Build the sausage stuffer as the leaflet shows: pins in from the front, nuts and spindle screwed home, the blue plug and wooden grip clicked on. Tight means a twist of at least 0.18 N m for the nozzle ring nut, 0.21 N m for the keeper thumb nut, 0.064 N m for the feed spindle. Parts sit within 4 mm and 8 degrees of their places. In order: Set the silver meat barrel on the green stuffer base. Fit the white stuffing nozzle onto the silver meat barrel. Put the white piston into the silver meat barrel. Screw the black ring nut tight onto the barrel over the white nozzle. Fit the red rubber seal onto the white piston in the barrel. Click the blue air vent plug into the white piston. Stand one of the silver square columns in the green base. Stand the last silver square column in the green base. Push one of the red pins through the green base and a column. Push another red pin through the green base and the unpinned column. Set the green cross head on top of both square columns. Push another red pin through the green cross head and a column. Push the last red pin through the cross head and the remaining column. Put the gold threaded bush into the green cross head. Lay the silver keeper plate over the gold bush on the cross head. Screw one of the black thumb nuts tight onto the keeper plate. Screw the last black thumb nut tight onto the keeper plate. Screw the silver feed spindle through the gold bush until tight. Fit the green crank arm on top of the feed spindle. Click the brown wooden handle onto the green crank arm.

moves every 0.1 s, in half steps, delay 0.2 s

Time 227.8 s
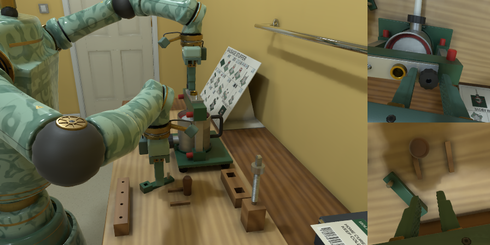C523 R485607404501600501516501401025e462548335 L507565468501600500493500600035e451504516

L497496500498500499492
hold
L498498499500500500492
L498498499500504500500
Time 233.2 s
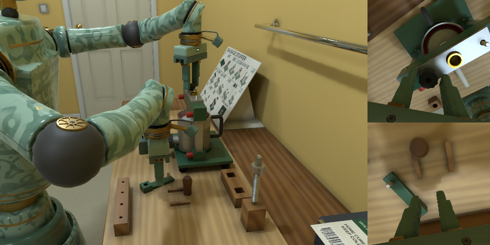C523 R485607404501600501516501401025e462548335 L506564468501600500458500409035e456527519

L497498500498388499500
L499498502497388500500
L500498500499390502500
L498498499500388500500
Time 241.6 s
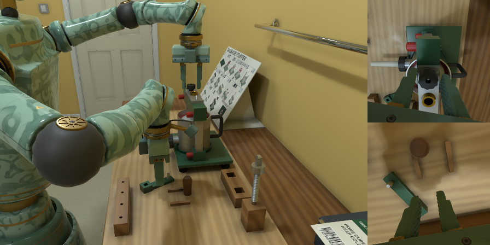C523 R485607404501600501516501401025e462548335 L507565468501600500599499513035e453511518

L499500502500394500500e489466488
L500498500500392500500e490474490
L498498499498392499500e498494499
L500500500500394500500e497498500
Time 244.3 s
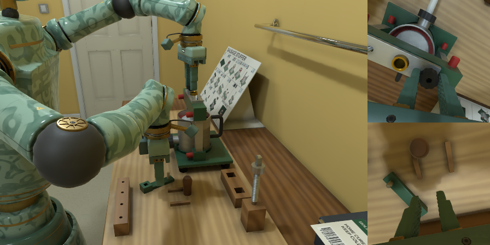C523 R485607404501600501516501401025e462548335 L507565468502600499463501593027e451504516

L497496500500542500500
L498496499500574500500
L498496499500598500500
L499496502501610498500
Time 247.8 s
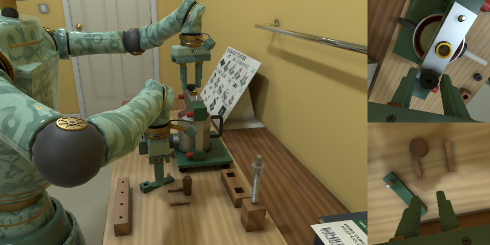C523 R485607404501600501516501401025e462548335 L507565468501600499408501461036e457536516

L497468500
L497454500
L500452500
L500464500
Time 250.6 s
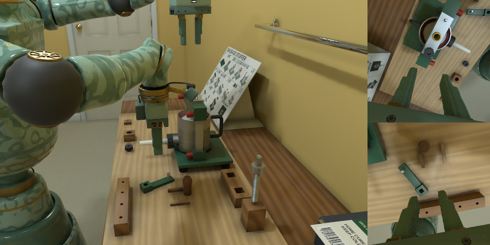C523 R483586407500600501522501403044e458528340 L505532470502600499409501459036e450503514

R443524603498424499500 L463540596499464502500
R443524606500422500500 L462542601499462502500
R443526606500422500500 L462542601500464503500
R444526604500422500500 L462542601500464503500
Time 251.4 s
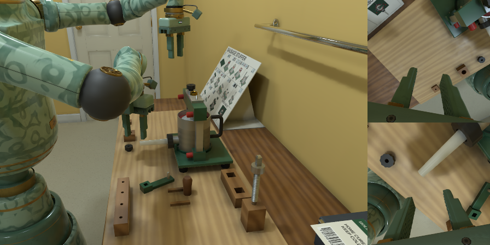C523 R461597450500600499597500477044e465542381 L492550511502600500441501419036e431515552

R473530550503462500500 L475530569502476501500
R484532526502480501500 L482518545500484500500
R497526507500492500500e484524507 L492506519500492500500
R499518502
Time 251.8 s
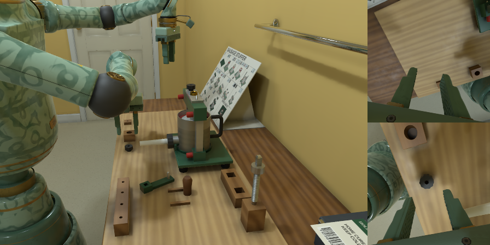C523 R454603465500600500599500514044e461548393 L486557528501600499460500408036e421518561

hold
R501502498 L498500499
hold
hold
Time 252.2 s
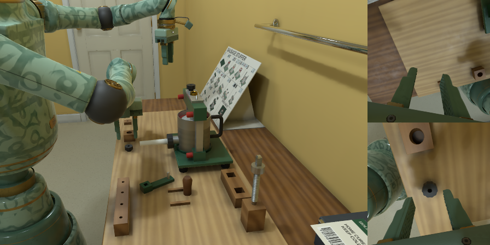C523 R453607465500600500599500516044e459550394 L486558530501600499462500408036e421518561

hold
hold
hold
L501498498
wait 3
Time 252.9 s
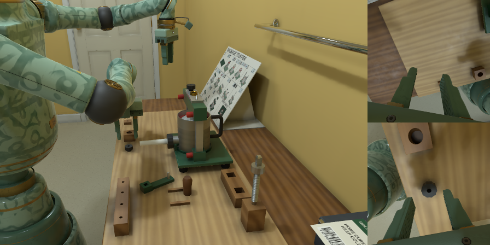C523 R454607465500600500599500516044e459550393 L486558530501600499462500408036e421518561

R500518500
R500538500503500500500
R500540500
R501534498
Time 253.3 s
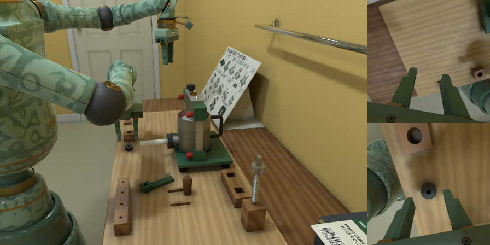C523 R454611465500600500599500516044e458553393 L486558530501600499462500408036e421518561

R500524500
R497514500
R498506499
hold
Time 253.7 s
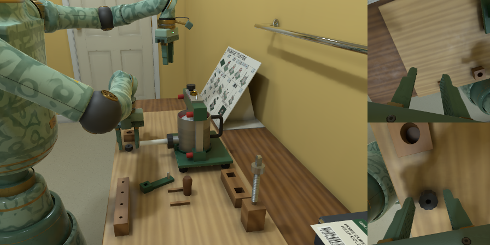C523 R454616465500600501599500516044e456556393 L486558530501600499462500408036e421518561

R500500500
R500498500500500500460
R500498500500500500460
R500498500500500500468
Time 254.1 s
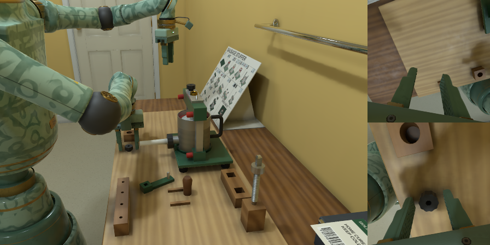C523 R454617465500600501599500516033e455556393 L486558530501600499462500408036e421518561

hold
hold
R498488499
R498476499
R500470500
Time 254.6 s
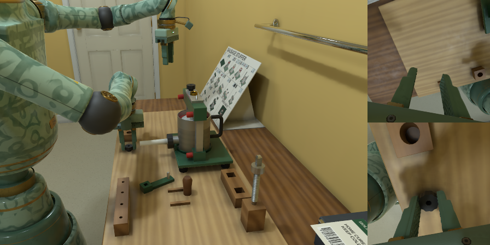C523 R454616465500600501599500516026e456556393 L486558530501600499462500408036e421518561

R500472500
R500476500
R498484499
hold
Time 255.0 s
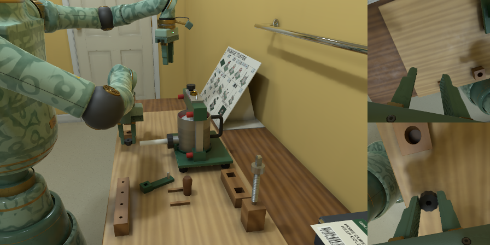C523 R454610465500600501599499516026e457553393 L486558530501600499462500408036e421518561

hold
hold
R513486497500504500500
R530468491500508500500
R552446483500514500500
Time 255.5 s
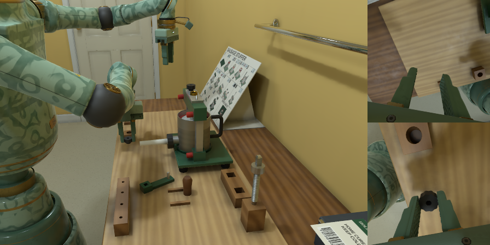C523 R454609465500600501599500515026e459551392 L486558530501600499462500408036e421518561

R570430477500520500500
R578422473500524500500
R581418473498524499500
R583416474498524499500
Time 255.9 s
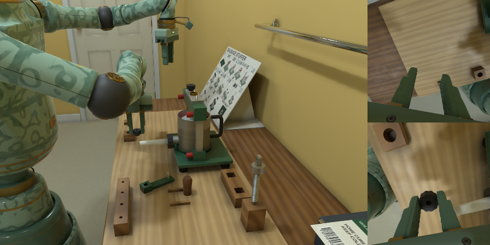C523 R467596461500600501600500503026e464541387 L486558530501600499462500408036e421518561

R583418474500524500500
R581418473501524498500
R582418471500524497500
R583418474500524500500
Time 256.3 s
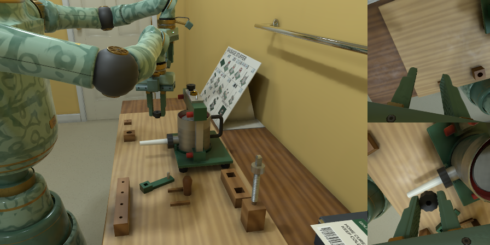C523 R485578455501600501599500485026e469528384 L486558530501600499462500408036e421518561

R579420476500524500500
R569434479500522497500
R556454481500518497500
R536482488
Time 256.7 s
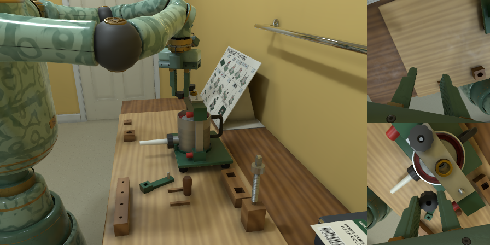C523 R502561449501600501594500467026e470516385 L486558530501600499462500408036e421518561

R519506492500504497500
R507516498
R501514498500502500500
R500508500
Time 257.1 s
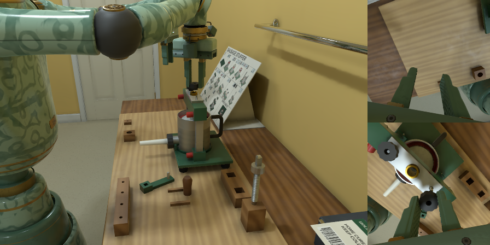C523 R509559447502600501592498461026e470515386 L486558530501600499462500408036e421518561

hold
hold
R497498500
R497498500500500500504
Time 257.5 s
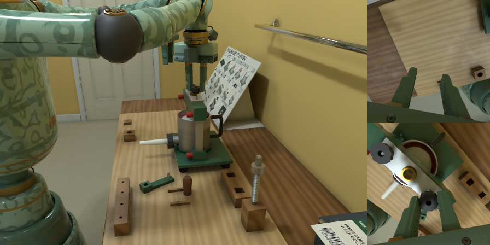C523 R510560447502600501592499460026e470516386 L486558530501600499462500408036e421518561

R500502500
R501504498
R500506500502500501500
R500508500
R500510500
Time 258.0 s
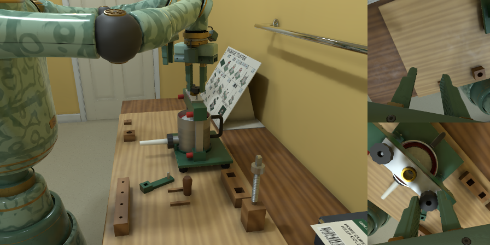C523 R510561447502600501592499460026e470517386 L486558530501600499462500408036e421518561

R500510500
R498510499
R498508499
hold
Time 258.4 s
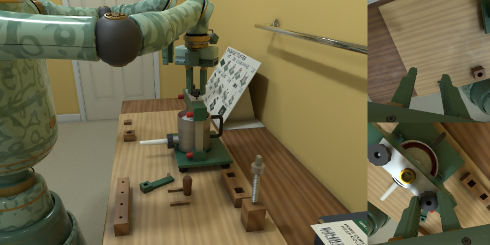C523 R510563447501600501592499460026e470518386 L486558530501600499462500408036e421518561

R499500502
hold
hold
R498500499500518500492
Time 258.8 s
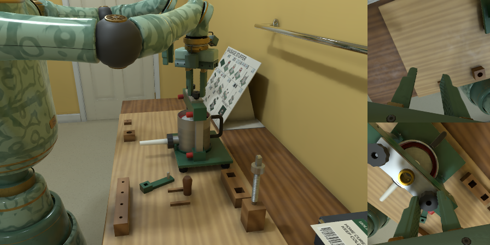C523 R510564447501600501592499460026e470519386 L486558530501600499462500408036e421518561

R498500499500540500500
R498500499500568500500
R498500499500594500500
R498500499500606500500
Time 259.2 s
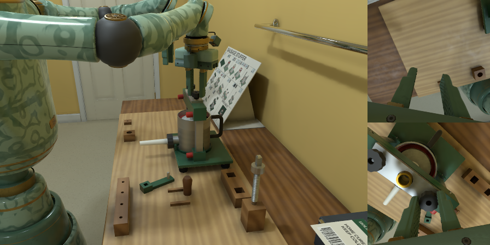C523 R510564447501600501581500442026e470517386 L486558530501600499462500408036e421518561

R498500499500612500500
R498500499502612501500
R498500499502612501500
R497500500500612500500
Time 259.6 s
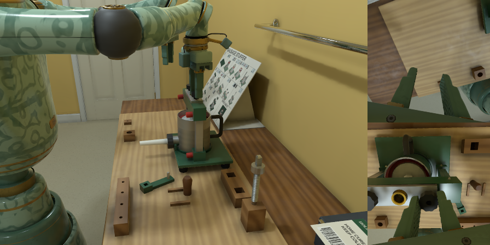C523 R510564447502600501515500401026e470513385 L486558530501600499462500408036e421518561

R497500500500610500500
R497500500502610501500e499468504
R500500500502610501500
R500500500500612500500
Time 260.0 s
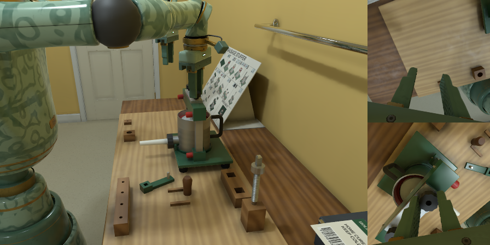C523 R509564447501600501437501423026e470507385 L486558530501600499462500408036e421518561

R499500502500612500500
R497500500500612500500
R497500500500610500500
R499500502502610501500e496474512
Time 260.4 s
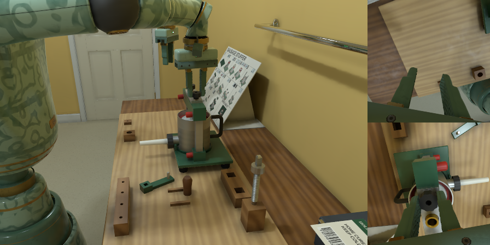C523 R509564447501600500400501496025e470502387 L486558530501600499462500408036e421518561

R499500502502610501500
R500500500502612501500
R500500500502612501500
R500500500502612501500
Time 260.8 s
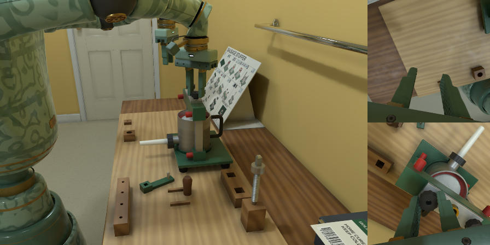C523 R509564447501600500430500571025e468496389 L486558530501600499462500408036e421518561

R499500502500610500500e497496503
R499500502500612500500e502506501
R500500500502612501500e500502497
R500500500503612500500e501500496
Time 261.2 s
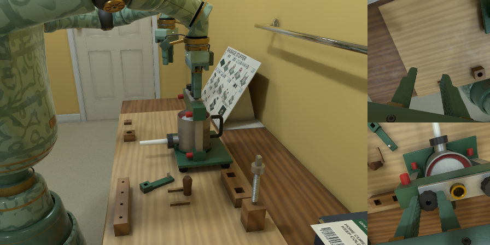C523 R509564447501600500506500600025e468495390 L486558530501600499462500408036e421518561

R500500500501610498500
R498500499500608500500
R500500500503604500500
R500500500501582498500
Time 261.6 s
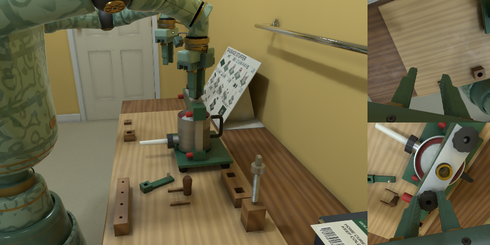C523 R510564447501600501578499562025e467493391 L486558530501600499462500408036e421518561

R500500500500554500500
R500500500500526500500
hold
hold
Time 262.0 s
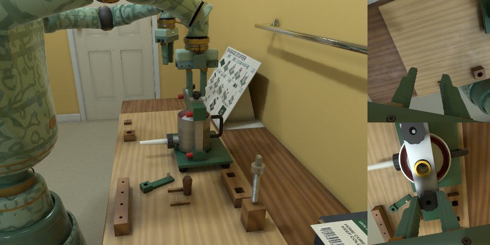C523 R510564447500600501599500513025e466490392 L486558530501600499462500408036e421518561

R500500500501500498510
hold
R500498500500498500500
R497498500500482500500
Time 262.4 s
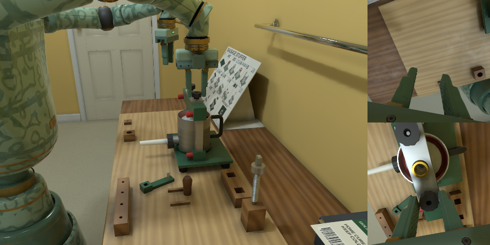C523 R510565447501600501599499512035e466490392 L486558530501600499462500408036e421518561

R497498500500462500500
R498500499500432500500
R500500500500404500500
R500500500498394499500
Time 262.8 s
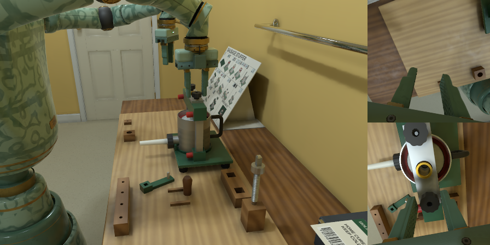C523 R509564447501600501595499532035e467492390 L486558530501600499462500408036e421518561

R498500499498390499500e508524493
R498498499498388499500
R498498499498390499500
R497500500497388500500
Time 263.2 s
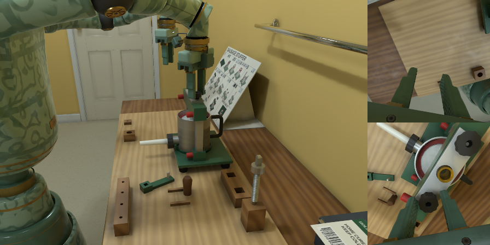C523 R510564447501600501542499591035e469498388 L486558530501600499462500408036e421518561

R497500500499388502500
R498500499500388500500e504518495
R498500499498390499500
R498498499498390499500
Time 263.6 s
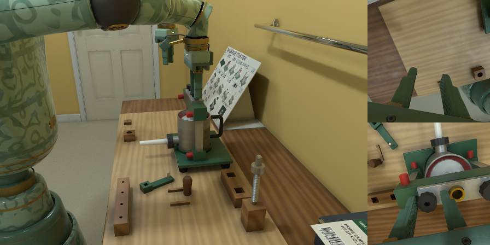C523 R509564448500600501460499592035e470503387 L486558530501600499462500408036e421518561

R497500500500388500500
R498500499500388500500
R498500499498390499500
R498500499498390499500
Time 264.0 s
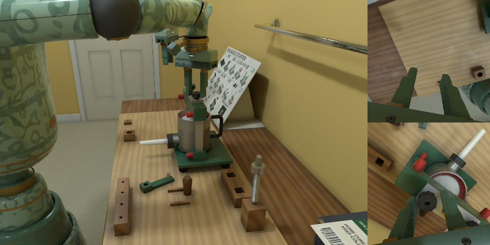C523 R509564447501600501405501532035e470509386 L486558530501600499462500408036e421518561

R498500499498388499500
R500500500498388499500
R500498500498390499500
R498498499498390499500
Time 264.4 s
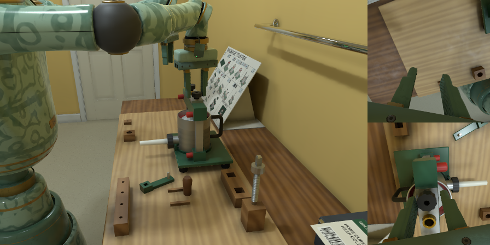C523 R509564447501600501413501451035e470514386 L486558530501600499462500408036e421518561

R498500499500390500500
R500500500500392500500
R500500500498396499500
R500500500498418499500
